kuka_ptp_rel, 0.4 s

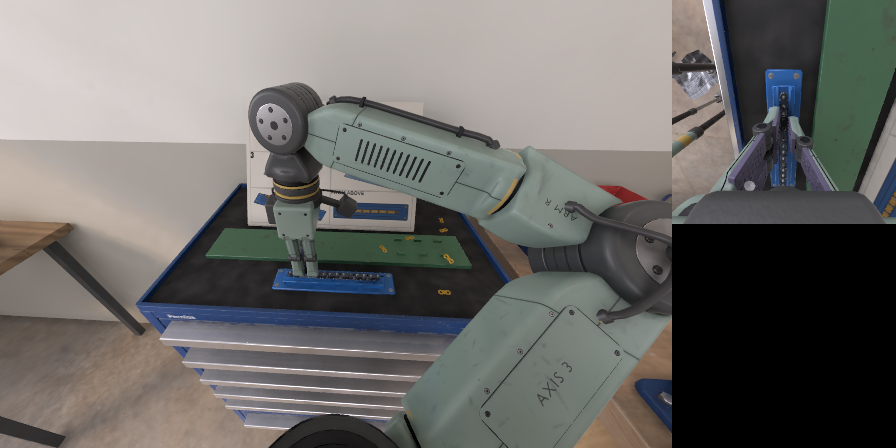R joints 64 114 -55 123 130 -102 -14, 527 47 49, 0 0 -100, 100 -7 0, 9. Torso joints 570. Base. Head -1 37. Camera 243 -2 354, 80 -2 -60, -2 -100 0

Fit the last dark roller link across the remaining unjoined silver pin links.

PTP_REL {A1 0.05, A2 -1.01, A3 -0.58, A4 0.08, A5 0.19, A6 0.38, A7 -0.19}
GRIP(0.0)
